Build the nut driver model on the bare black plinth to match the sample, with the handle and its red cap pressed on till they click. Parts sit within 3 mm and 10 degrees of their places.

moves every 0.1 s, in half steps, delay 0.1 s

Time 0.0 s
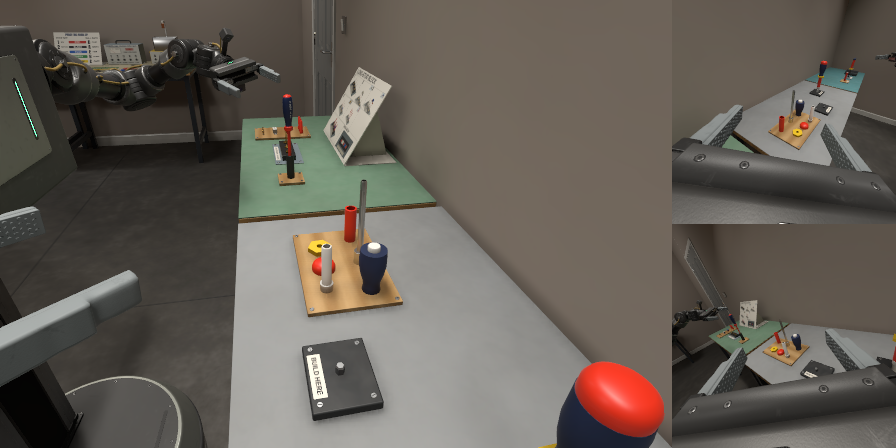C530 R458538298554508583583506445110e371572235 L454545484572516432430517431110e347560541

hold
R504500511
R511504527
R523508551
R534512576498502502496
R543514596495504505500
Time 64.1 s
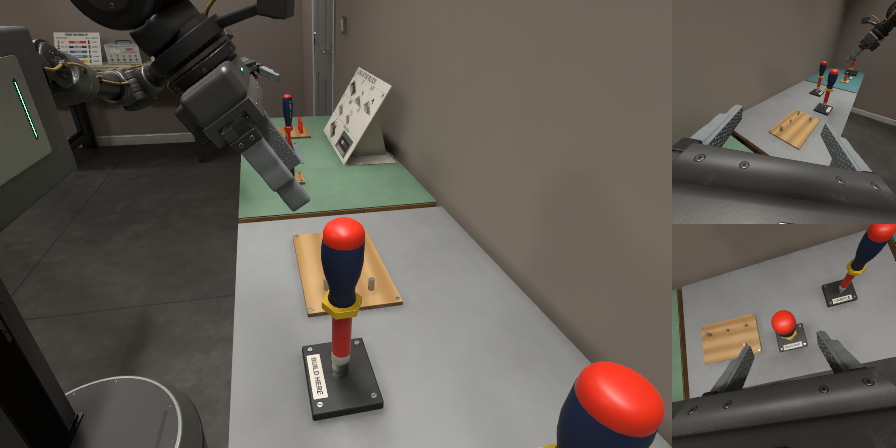C530 R491542336554583510517500402088e428479275 L454545484572516432430517431110e347560541

R500500500
hold
hold
hold
hold
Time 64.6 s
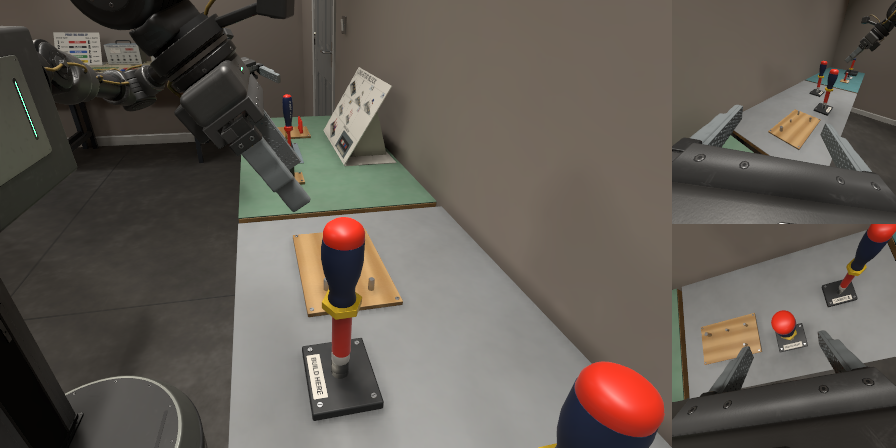C530 R491542336554583510517500402091e428479275 L454545484572516432430517431110e347560541

hold
hold
hold
hold
hold
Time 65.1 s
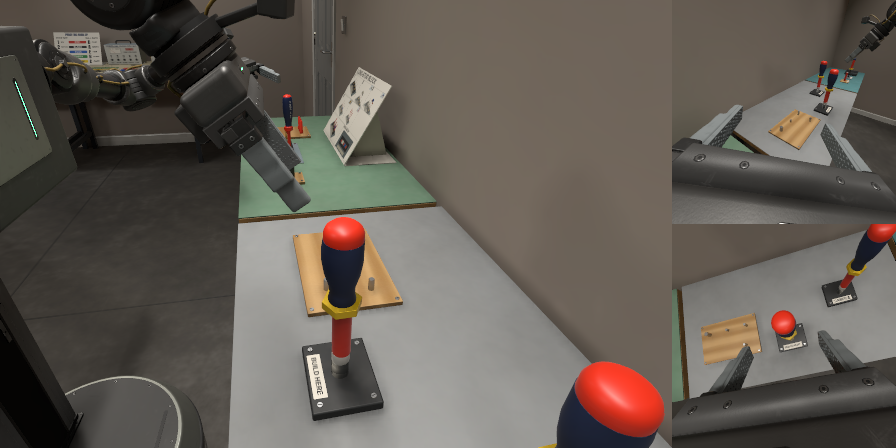C530 R491542336554583510517500402091e428479275 L454545484572516432430517431110e347560541

done
